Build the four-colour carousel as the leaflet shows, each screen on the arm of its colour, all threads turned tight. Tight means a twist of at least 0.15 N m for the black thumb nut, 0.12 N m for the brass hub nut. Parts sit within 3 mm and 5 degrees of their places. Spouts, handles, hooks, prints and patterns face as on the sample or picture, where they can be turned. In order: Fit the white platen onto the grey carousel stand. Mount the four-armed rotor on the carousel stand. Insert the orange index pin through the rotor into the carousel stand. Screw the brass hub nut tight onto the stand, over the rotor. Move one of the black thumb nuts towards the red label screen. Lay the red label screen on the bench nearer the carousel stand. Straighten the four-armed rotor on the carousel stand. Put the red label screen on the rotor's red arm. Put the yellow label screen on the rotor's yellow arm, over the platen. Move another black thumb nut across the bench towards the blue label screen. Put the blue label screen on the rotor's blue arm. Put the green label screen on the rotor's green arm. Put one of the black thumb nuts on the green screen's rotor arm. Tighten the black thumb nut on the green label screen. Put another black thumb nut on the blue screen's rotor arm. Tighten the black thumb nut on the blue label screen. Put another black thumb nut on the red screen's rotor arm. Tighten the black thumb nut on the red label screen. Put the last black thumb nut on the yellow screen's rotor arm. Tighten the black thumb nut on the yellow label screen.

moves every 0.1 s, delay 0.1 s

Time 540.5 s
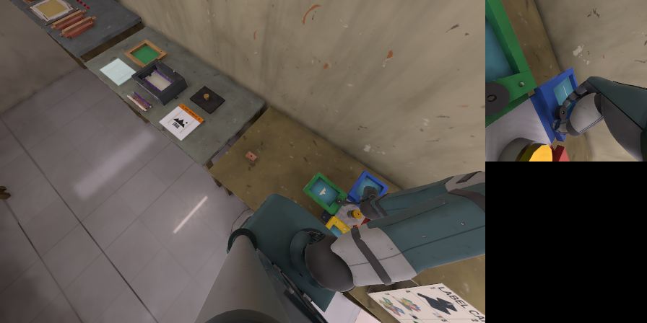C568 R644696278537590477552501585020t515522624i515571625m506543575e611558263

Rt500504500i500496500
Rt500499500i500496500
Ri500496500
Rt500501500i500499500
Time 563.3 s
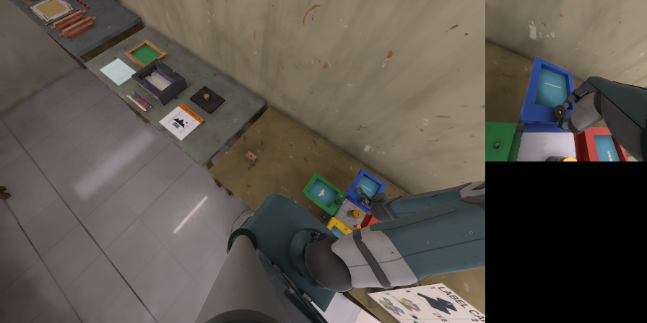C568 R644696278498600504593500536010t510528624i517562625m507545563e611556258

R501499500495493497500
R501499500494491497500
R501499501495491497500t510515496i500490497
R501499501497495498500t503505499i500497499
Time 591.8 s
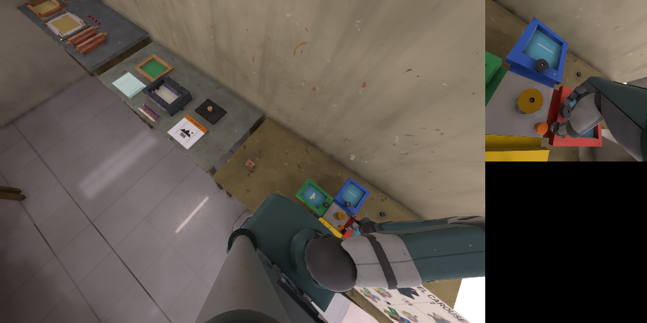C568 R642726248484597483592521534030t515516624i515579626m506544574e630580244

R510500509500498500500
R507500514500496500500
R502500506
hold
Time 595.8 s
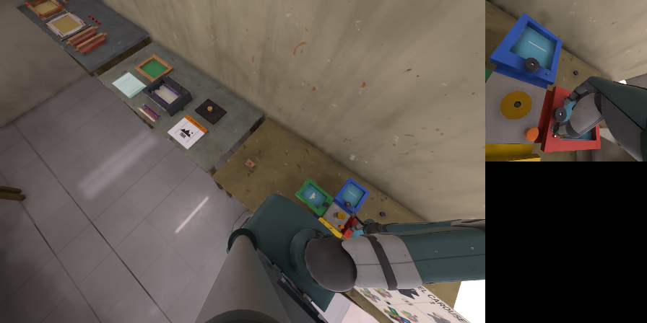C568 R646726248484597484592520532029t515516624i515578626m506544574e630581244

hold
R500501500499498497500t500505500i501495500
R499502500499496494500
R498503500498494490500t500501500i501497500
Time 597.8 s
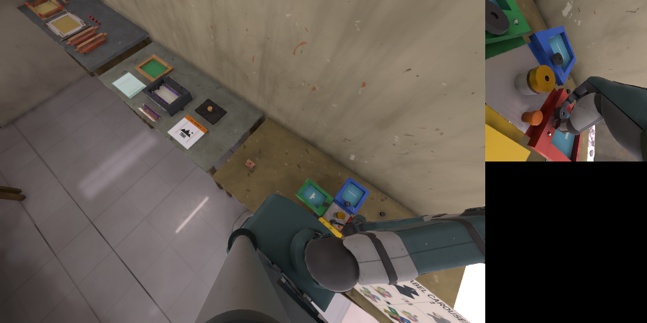C568 R645728249529590467574500567017t515524625i515568625m506544574e633594248

Ri500495500
Ri500495500
Rt501506499i500497499
Rt501514497i501491497m500500498
Rt502521494i502485494m500500497
Rt502523493i503482494m500500497
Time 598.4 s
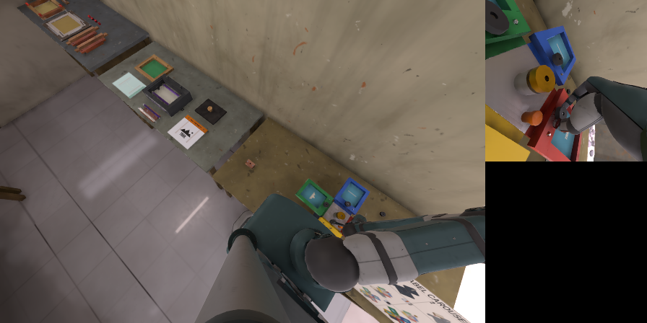C568 R645728249529590467574500567014t515525625i515564625m506544573e633594249

Rm500500497
Rm500500497
Rt503520494i503482494m500500497
R499499500500500500500m500500497
hold
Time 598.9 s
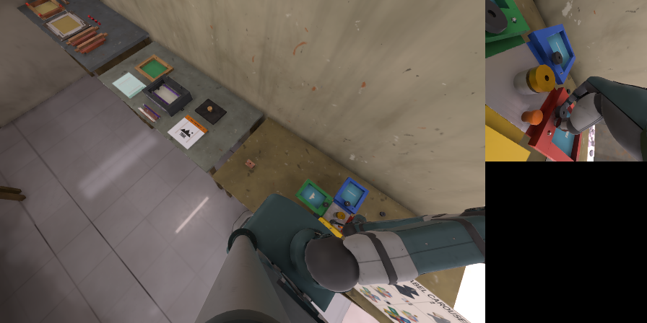C568 R645729249529590468574500567012t515527624i516564625m506544568e633594249

Rm500500497
R500499500502502501500
R500499500504505503500m500500497
R501499499506508505500
R501499499507510506500
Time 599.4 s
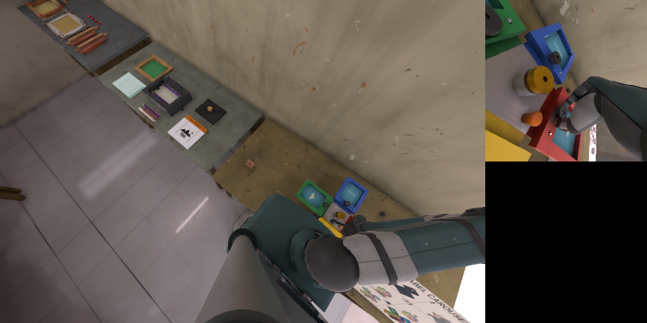C568 R645728249526591469577500564012t515527624i516564625m506544565e633593248

R501499499508512506500m500501498
R501499499509513505500t503518495i502483495
R501499498509513505500t503520495i502481494
R501499498508513505500
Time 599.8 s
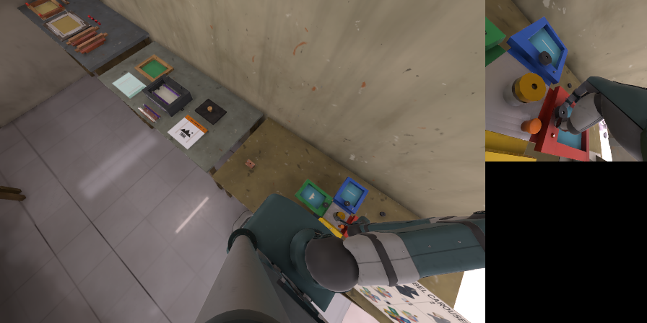C568 R646729249514596477586499551013t514527624i516564625m506545563e633590247

R501499498508513504500t503517496i502484495
R501499498508513503500t503511497i502490497
R500499499508512503500t503509498i501492498
R500499499507510502500
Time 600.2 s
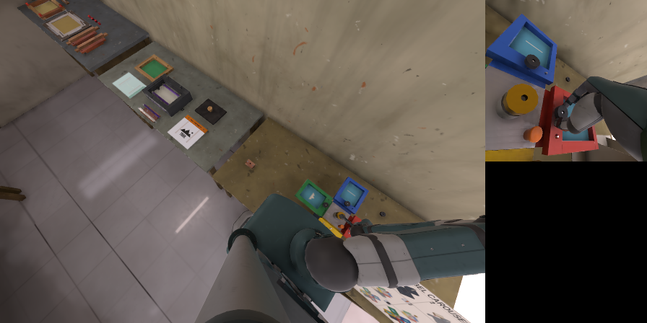C568 R646728248505599487594500533013t514527625i515564625m506545562e633589244

R500500499505507501500
R500500499503505501500t503510497i501490497
Rt504512497i502488497
Rt503514496i502486496
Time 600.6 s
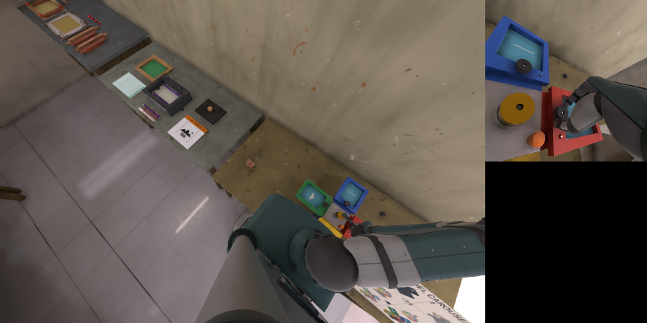C568 R646728248501600495598500522013t514527624i515565625m506545562e633589243

Rt504516496i503485495
Rt504518495i503483494
Rt504520494i503481493
hold
R500499500501502500500i503482494
R500499500503504500500
R500499499505507501500
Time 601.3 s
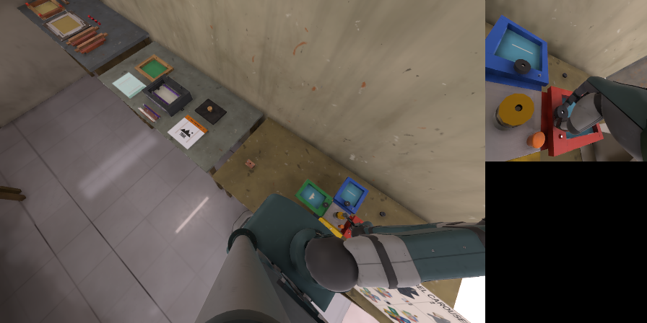C568 R646728248501600495598500521013t514527624i515564625m506545562e633589243

R500499499506509501500
R500499499507511501500
R500499498508512501500
R499500498508512500500
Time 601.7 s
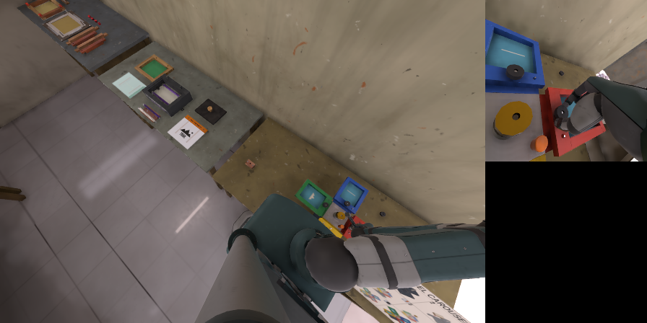C568 R646728248500600504600500508012t513527624i516564625m506545562e633589242

R499500499507510500500t507520495
R500500499506508500500
R500500499504506500500
R500499499502503500500
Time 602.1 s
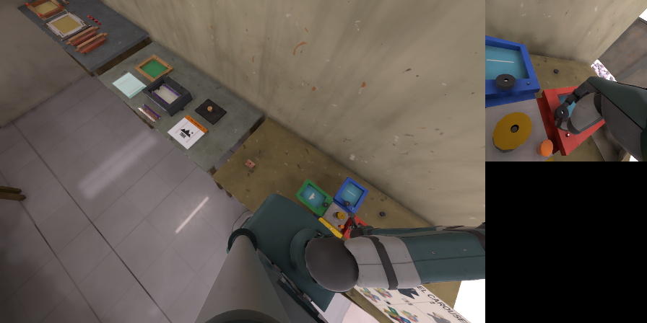C568 R646728248501599514600500493012t513527624i516564625m506545562e634590241

hold
hold
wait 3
R500499499
hold
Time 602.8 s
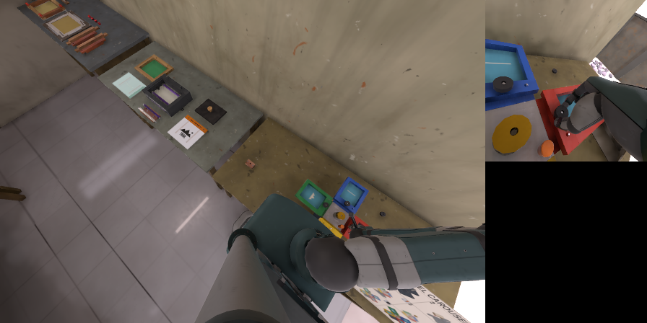C568 R646728248501599516600500490012t514527624i516564625m506545562e634590241

hold
R500499499502503499500
R500499499504506499500
R499499499506508499500t507520494
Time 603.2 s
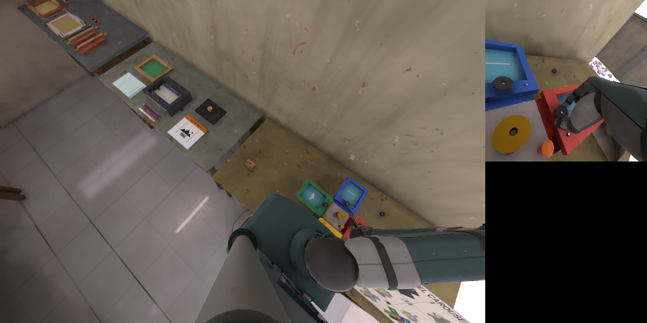C568 R646728248502599517599500489012t514527625i516564625m506545562e634591240

R499499498507509498500
R499500498508511498500
R499500498509511498500
R499500499508510498500
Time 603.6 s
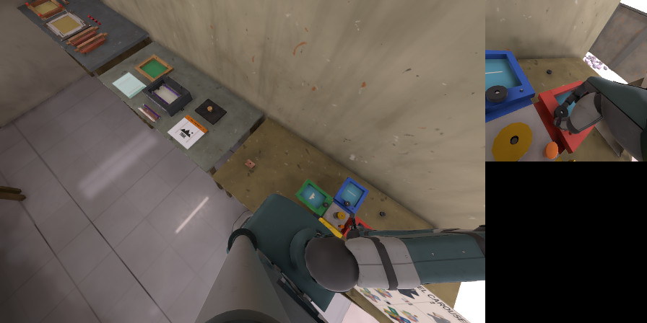C568 R645728248507596526597500476012t515528625i516564625m506545562e634593239

R499500499507508498500
R499499499505506498500
R500499499503504499500
R500499499
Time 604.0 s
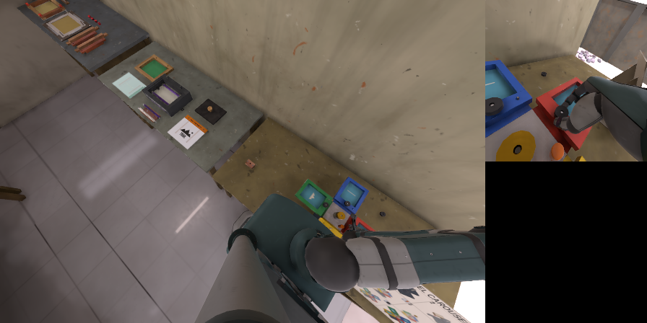C568 R645728248514593535593500464012t515528624i516564625m506545562e635596239

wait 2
Rt503510498i500491498
Rt499500500i500500501
Rt500498500i500502500
Rt501496500i501504500
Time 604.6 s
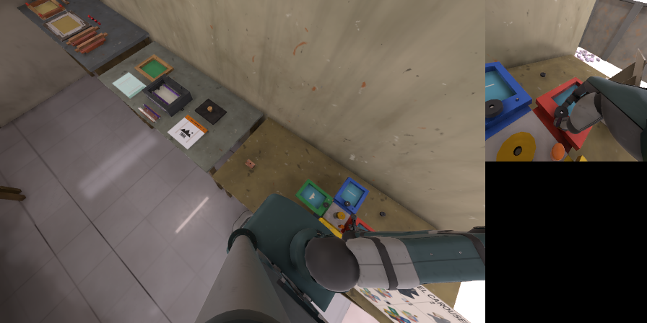C568 R645728248514593535593500463014t514527625i516565626m506545562e635596239

Rt501494499i500506499m500499503
Ri500506500m500498507
Rt500497500i499504500m500499509
Rm500499507
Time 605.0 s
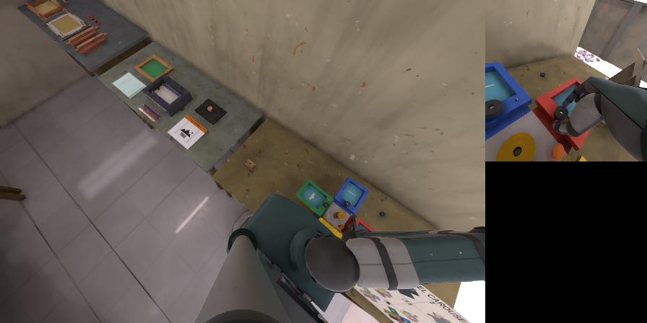C568 R645728247514593535593500463021t515521624i516571625m506543567e635596239

R500500500499499500500m500501505
R501500501497496501500t500501500
R502500502494493501500m500501502
R502499502492490502500
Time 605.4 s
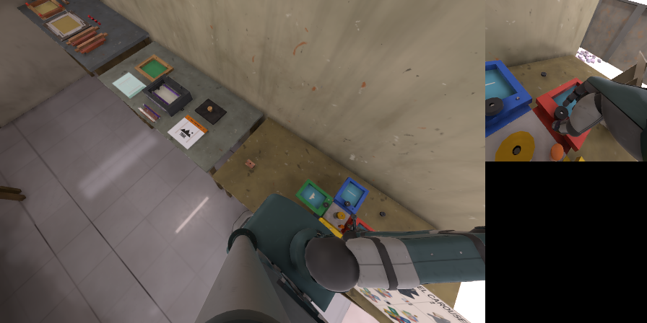C568 R646728248511594532595499468022t515521624i515572625m506544573e635595239

R502499503490488503500
R502499503489486503500
R501499502489486502500
R500499502489486501500
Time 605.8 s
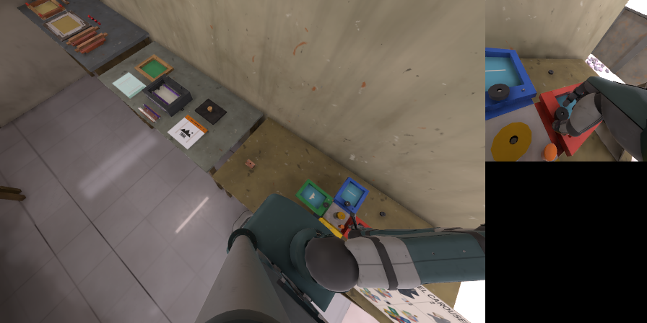C568 R646728248504598520599499485022t515521624i515572625m506544574e634591240

R500499502489485501500
R500500503489485500500
R500500503490485500500
R500500503490485499500
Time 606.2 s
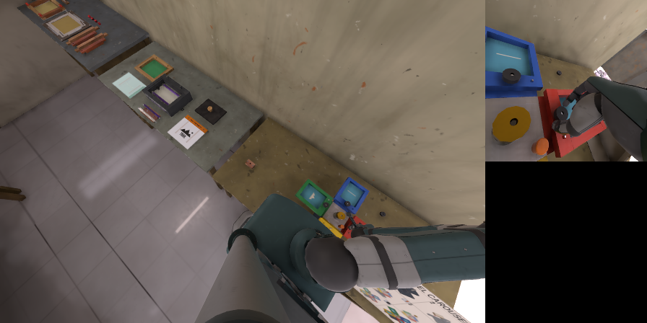C568 R646728248500600505600499507022t515521624i515572625m506544574e633589242

R500500502490485498500
R500500502490485498500
R499500502490485497500
R499500503490485496500
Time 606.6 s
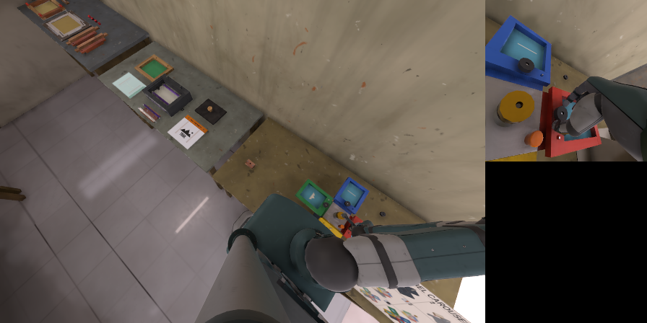C568 R646728249504599490596499530022t515521624i515572625m506544574e633588244

R499500502490485496500
R498500502490486496500
R498501502491487495500
R498501502492488495500
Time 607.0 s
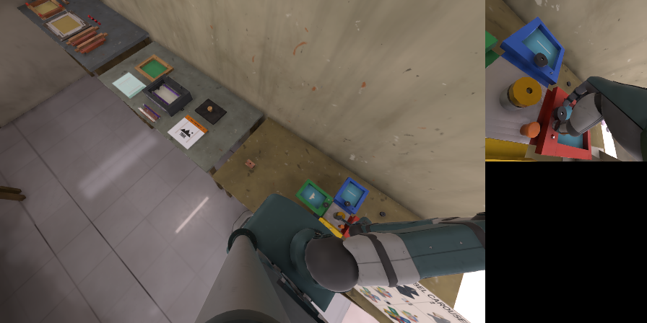C568 R646728249515596476585499552022t515521624i515572625m506544574e633590247

R498501501494491496500
R499500501496494497500
R500500500498496498500
R500500500
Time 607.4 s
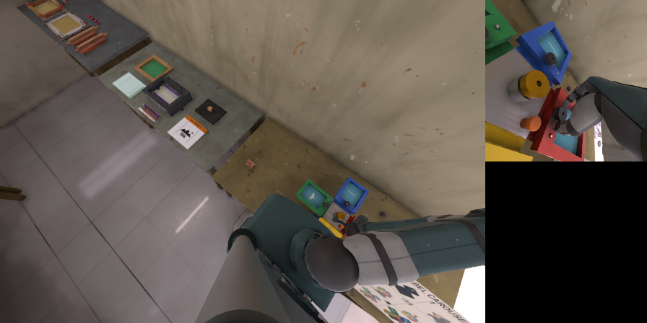C568 R646728249523593471580499561022t515521624i515572625m506544574e633592248

R500500500500500500500
Rt500505500i499495500
hold
Ri500495500
Rt500499500i500494500
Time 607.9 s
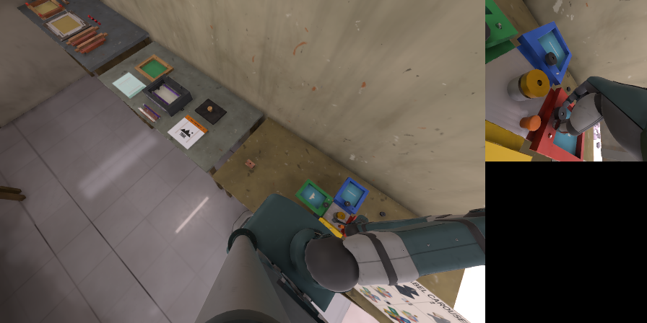C568 R646728249523593471579499561018t515523624i515569626m507544574e633592248

R500500500i500494500
Ri500494500
Rt500501500i500498500
Rt501508499i501492498m500500499
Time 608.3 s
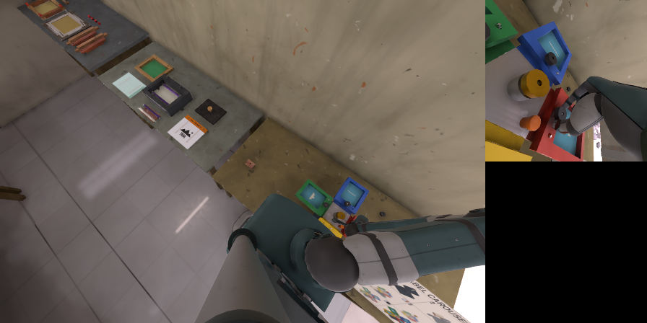C568 R646728249523593471580499561016t515523625i515564626m507544574e633592248

Rt501513497i502488496m500500497
Rt501510498i502491497
Rt501510498i502490497m500500497
Rm500500497
Rt500510498m500500497
Rm500500497
hold
Rt500511498i501489497m500500497
Rt501513497i502487496m500500497
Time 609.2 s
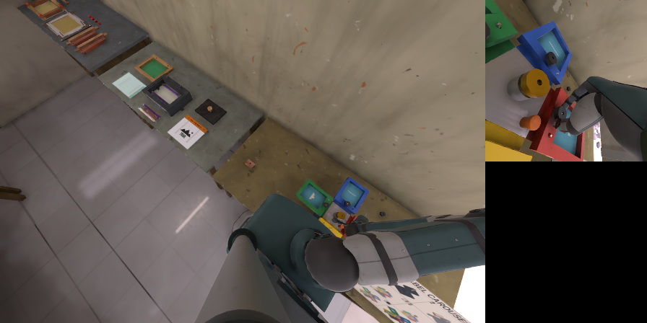C568 R646728249523593471580499560014t515525624i516563626m507544567e633592248

Rt501515496i502485495m500500497
Rm500500497
R499500501i503484495m500501498
hold
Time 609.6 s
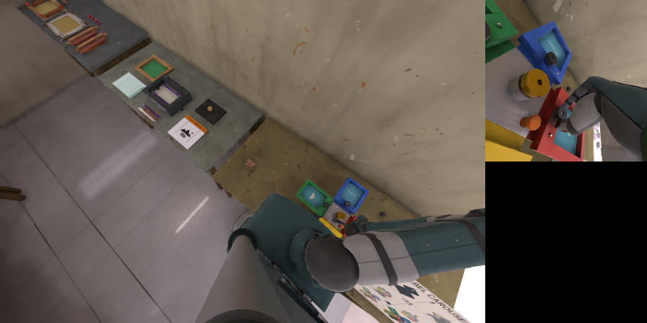C568 R646728249523593471580499560013t515525624i515563625m507544563e633592248

Rt501516496i503483494
Rt501518495i503481493
Rt501520495i503479493
R500500500501501501500
R500500500502503502500
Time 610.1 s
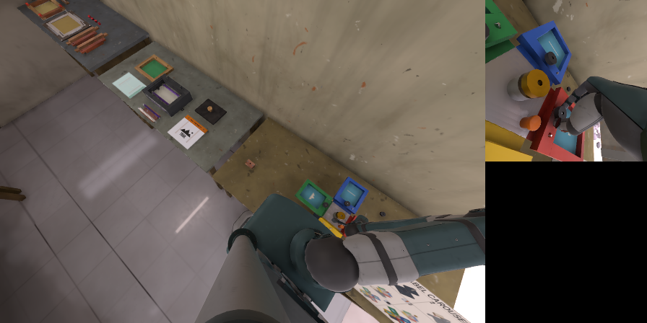C568 R646728249523593471580499561014t515525624i516563625m507545563e633592248

R501500500504506504500i503479492
R501500499506509505500
R501500499507511505500
R501500499508512505500t502514497i502486496
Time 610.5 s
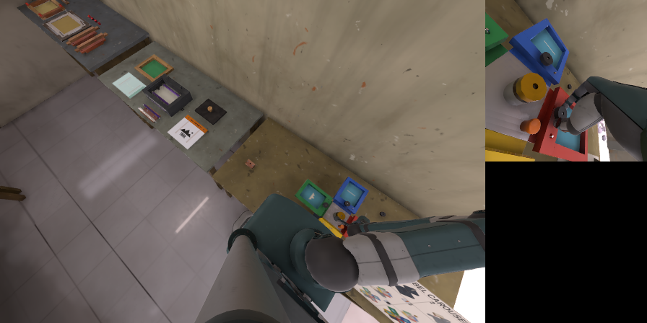C568 R646728249516596475585500553013t514526624i515562625m507545563e633590247

R501500499508512504500t503509498i501491497
R501499498508513504500
R501500498508512503500t506512498i502489497
R501500498507511502500t506514497i502487496
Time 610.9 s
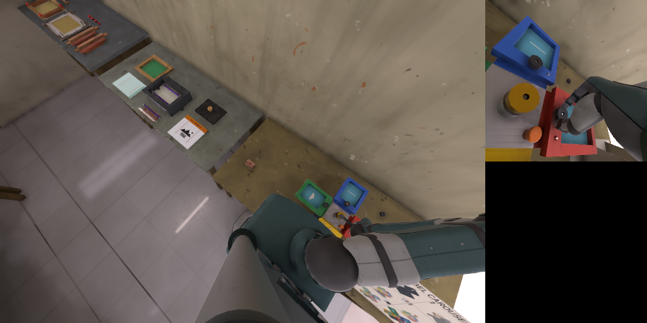C568 R646728249505599486594500535014t512525624i515562625m507545563e633588245

R501500498506509502500t506516496i502485495
R501500498504507501500t506518495i502484494
R500500499502504501500t507520495i503482494
Rt507521494
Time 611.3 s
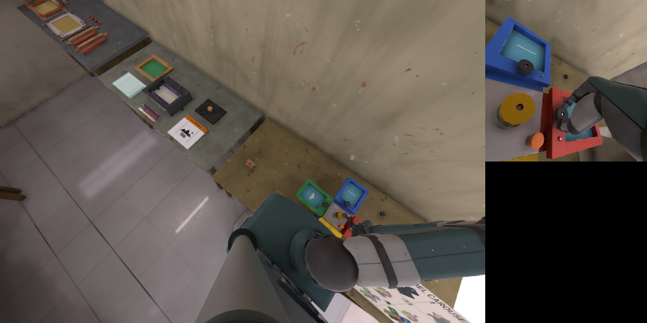C568 R646728249502600493597500524013t512525624i515561625m507545563e633588244

hold
Ri503482493
hold
R500500499501502500500
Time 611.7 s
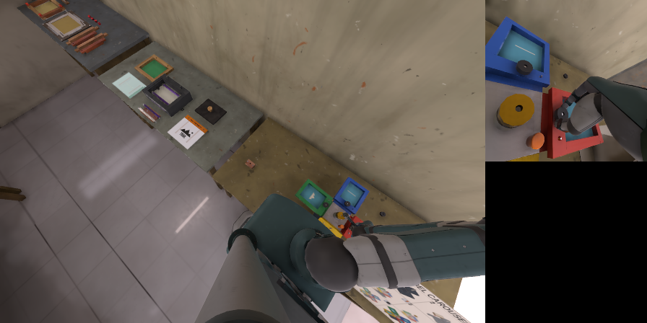C568 R646728249501600494597501523013t512526624i516562625m507545563e633588244

R500500499503505500500
R500500499505507500500t508520494
R500500498506509500500
R500500498506509501500
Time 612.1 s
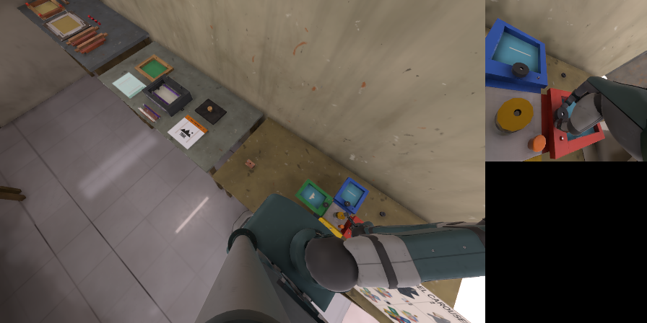C568 R646728249501600499599499516012t512526624i517561625m507545563e633588243

R500500499504507501500
R500500499502504500500t510520494
R500500499501502500500
hold
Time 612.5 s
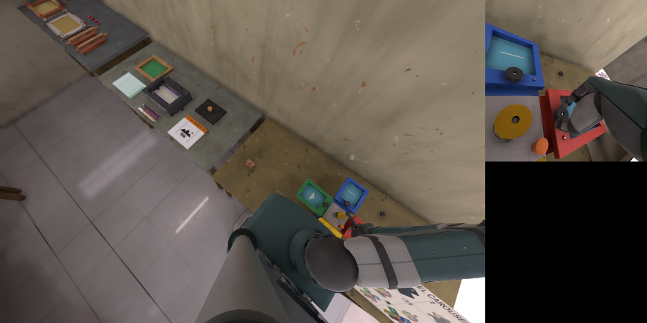C568 R646728249500600504600499508012t512526624i517562625m507545563e633589243

hold
R500500499502503500500
R500500499504506500500
R500500498506509501500t511520494i501482494
